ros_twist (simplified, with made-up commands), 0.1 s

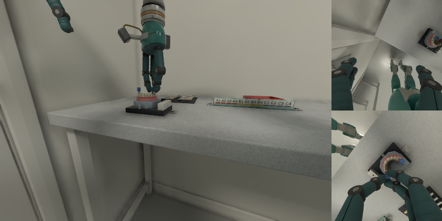R 506 -11 72, 0 1 -100, 93 36 1, 0, tips 0 -10 145, 12 9 146, -12 1 143. L 451 231 192, 0 0 -100, 0 -100 0, 126, tips 0 75 145, 12 -74 147, -12 -74 147. Base. Camera 186 -10 82, 96 -10 -24, -11 -99 0

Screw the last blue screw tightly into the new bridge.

right_twist: {linear: {x: -0.015, y: 0.002, z: -0.003}, angular: {x: 0.02, y: 0.05, z: -2.22}}
right_gripper: {position: 0.000}
right_thumb: {thumb_x: 0.000, thumb_y: 0.000, thumb_z: 0.000}
right_index: {index_x: 0.000, index_y: 0.000, index_z: 0.000}
right_middle: {middle_x: 0.000, middle_y: 0.000, middle_z: 0.000}
left_twist: {linear: {x: 0.000, y: 0.000, z: 0.000}, angular: {x: 0.00, y: 0.00, z: 0.00}}
left_gripper: {position: 0.126}
left_thumb: {thumb_x: 0.000, thumb_y: 0.000, thumb_z: 0.000}
left_index: {index_x: 0.000, index_y: 0.000, index_z: 0.000}
left_middle: {middle_x: 0.000, middle_y: 0.000, middle_z: 0.000}
cmd_vel: {linear: {x: 0.000, y: 0.000}, angular: {z: 0.00}}
